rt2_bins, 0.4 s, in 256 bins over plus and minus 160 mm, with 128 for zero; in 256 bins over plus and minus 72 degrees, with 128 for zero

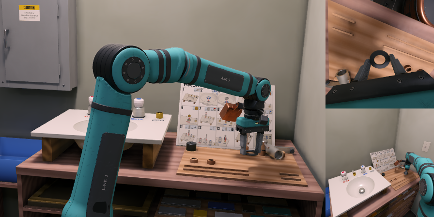R 457 -543 902, 0 0 -100, -38 92 0, 55. Base. Camera -841 -192 1328, 98 -2 -21, -2 -100 3

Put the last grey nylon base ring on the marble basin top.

0 172 196 156 128 128 128 151 128 128 128
